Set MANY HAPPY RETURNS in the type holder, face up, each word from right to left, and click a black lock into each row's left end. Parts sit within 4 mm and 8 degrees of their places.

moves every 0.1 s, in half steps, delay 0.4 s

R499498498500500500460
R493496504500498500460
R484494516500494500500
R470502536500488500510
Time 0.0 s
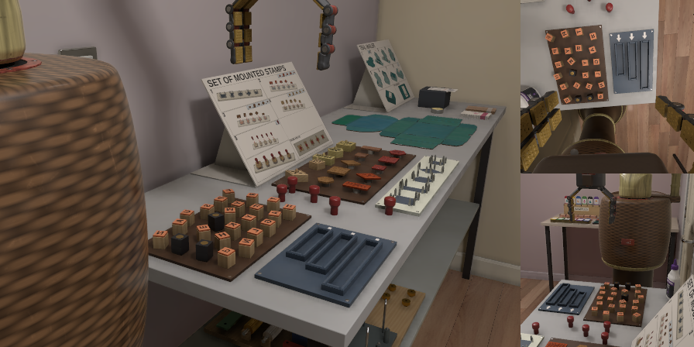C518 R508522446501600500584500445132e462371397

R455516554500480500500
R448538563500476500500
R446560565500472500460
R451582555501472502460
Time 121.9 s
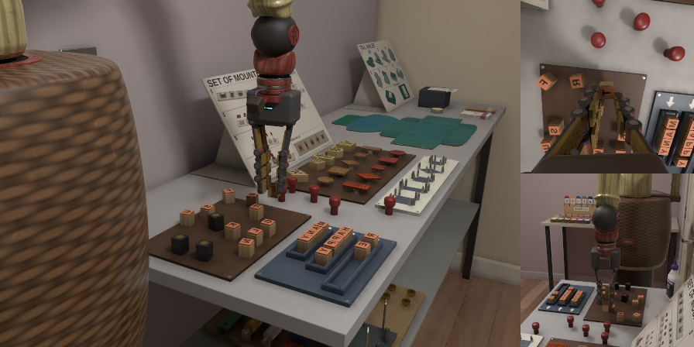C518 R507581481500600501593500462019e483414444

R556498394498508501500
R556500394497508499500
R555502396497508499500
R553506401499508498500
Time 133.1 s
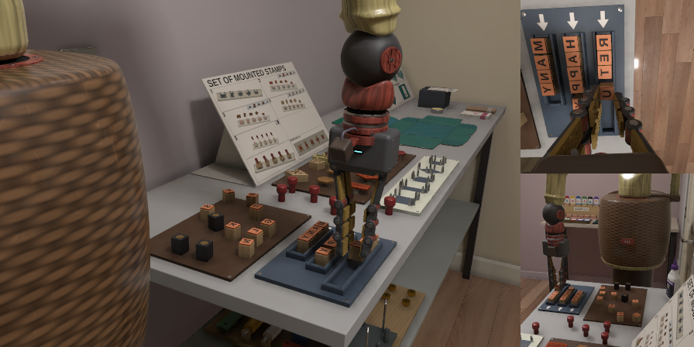C518 R538585425500600500586500449019e512415410

R495496504
hold
hold
hold
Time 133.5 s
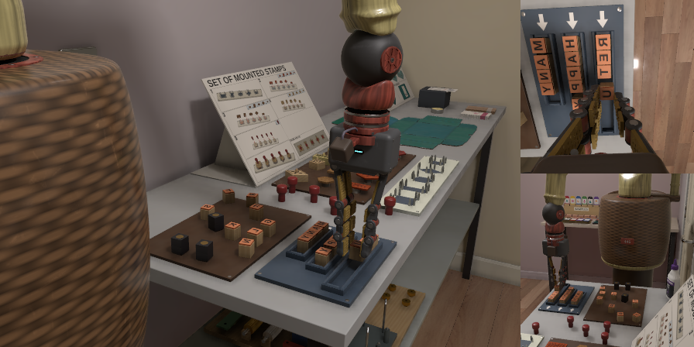C518 R538585425500600501586500449019e512415410

R499502503
R501508504
R501510504
R499508504
R499508503
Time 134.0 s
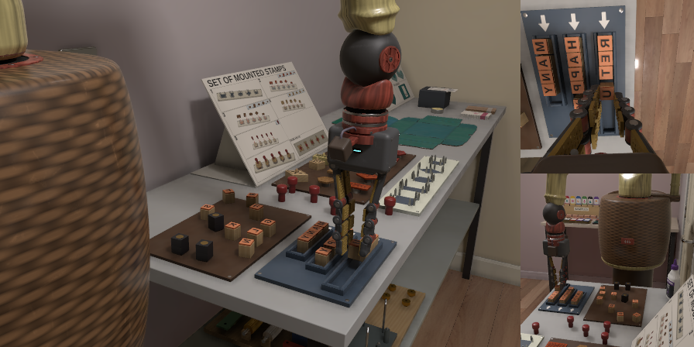C518 R538585426500600500586500449019e512415410

R499508503
hold
R498498501
hold
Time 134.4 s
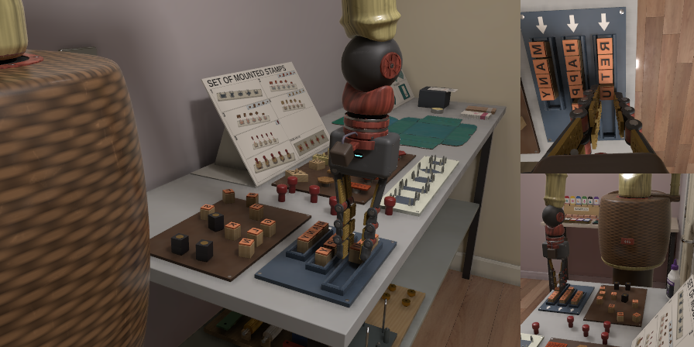C518 R538587427500600500586500449019e513417411

hold
R497496499500500500510
R497496499500500500507
hold
hold
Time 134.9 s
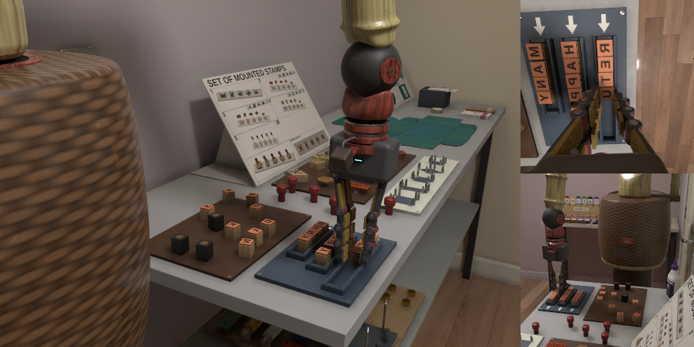C518 R538589427500600500586500449019e513419412

hold
hold
R498486501
R498468501
R487458513
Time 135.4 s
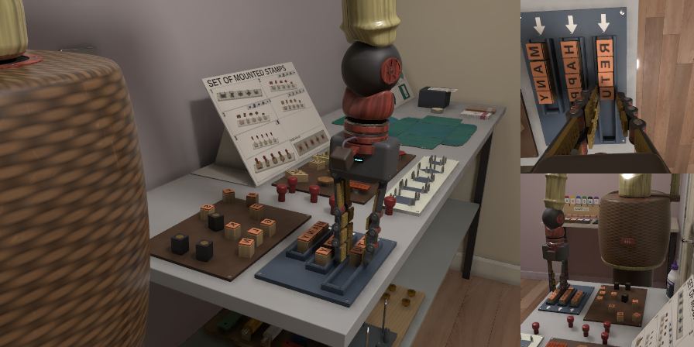C518 R538589427500600500586500449026e513418412

R470464536500498500500
R452474563500494500500
R438482585500490500500
R431488596500488500500
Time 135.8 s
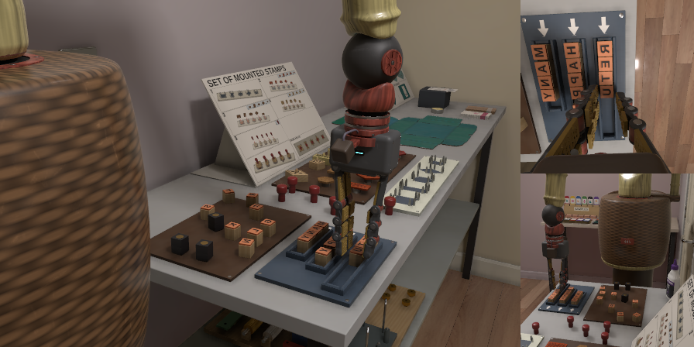C518 R539585427500600501586500449026e512416411

R428492599500488500500
R428492599500490500500
R428494597500488500500
R428496597503488501500
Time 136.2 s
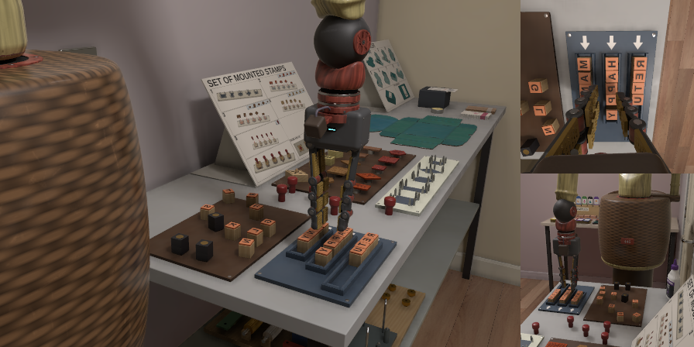C518 R528580442500600500588500453026e504411419

R430498598503488501500
R431500596503488501500
R436502590503488501500
R446506571501492502500
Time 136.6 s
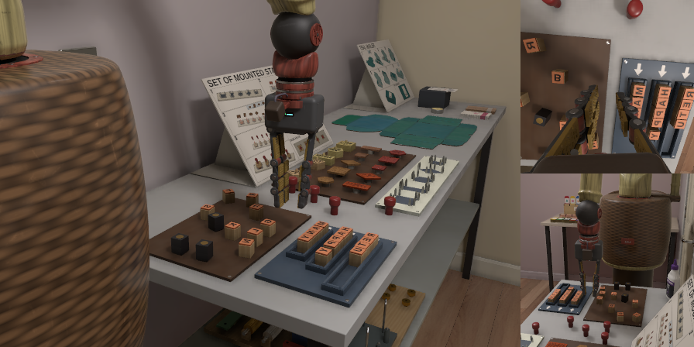C518 R513580463501600500592499461026e491411434

R464506550501494502500
R483504525503496501500
R496500508
R499498498
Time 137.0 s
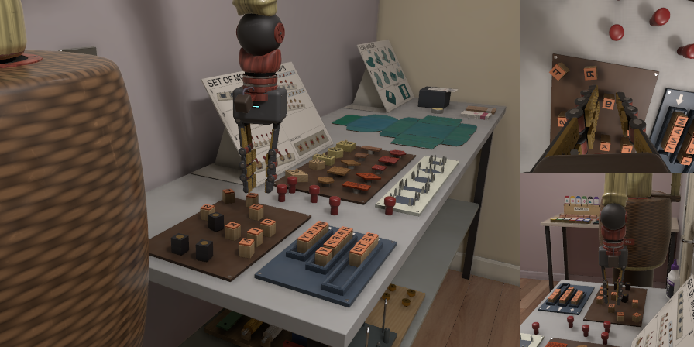C518 R499581483501600500595499469026e478414445

hold
hold
hold
hold
